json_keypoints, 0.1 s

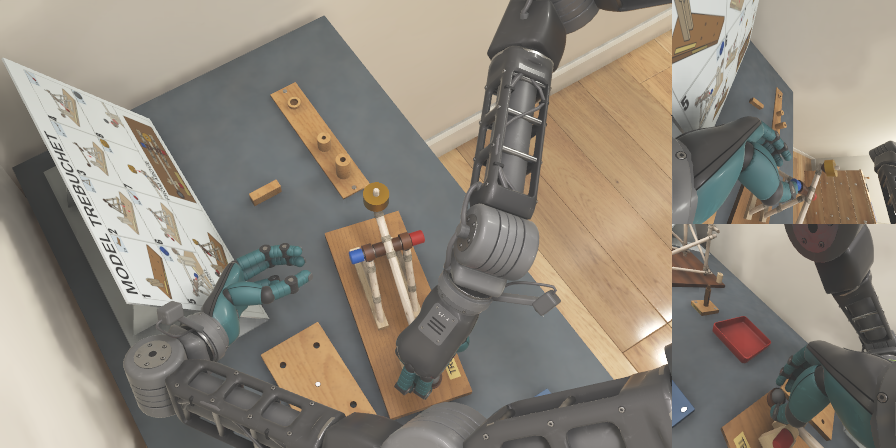R 321 219 110, 0 1 -100, 39 92 0, 27, tips 15 25 125, 24 68 126, 6 67 125, -10 42 58. L 525 165 164, -77 -64 -1, -56 66 50, 30, tips 15 -24 124, 24 -69 125, 7 -70 125, -10 -40 66. Base. Camera 288 535 1108, 20 -42 -89, -93 -36 -4
{"right": {"points": [321.2, 218.0, 230.1, 311.6, 197.0, 110.0, 329.9, 240.4, 110.1], "thumb": [15.3, 25.4, 124.6], "index": [24.2, 67.6, 125.6], "middle": [5.8, 67.4, 125.2], "ring": [-9.9, 41.6, 58.1]}, "left": {"points": [617.3, 241.6, 164.5, 511.0, 181.6, 176.1, 539.0, 148.2, 151.0], "thumb": [15.5, -24.1, 123.9], "index": [24.1, -69.2, 125.2], "middle": [6.8, -69.6, 125.3], "ring": [-10.0, -40.3, 66.0]}, "base": [0.0, 0.0, 0.000]}

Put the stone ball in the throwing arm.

{"right": {"points": [321.3, 218.0, 248.0, 311.4, 196.6, 128.0, 330.1, 240.9, 128.1], "thumb": [15.4, 25.5, 124.6], "index": [24.2, 69.2, 125.6], "middle": [5.8, 69.2, 125.3], "ring": [-9.9, 40.5, 63.8]}, "left": {"points": [617.2, 241.6, 164.5, 510.9, 181.7, 176.2, 539.0, 148.2, 151.0], "thumb": [15.5, -24.2, 123.9], "index": [23.3, -69.9, 124.8], "middle": [6.8, -70.3, 125.1], "ring": [-10.0, -40.1, 65.8]}, "base": [0.1, -0.1, 0.000]}
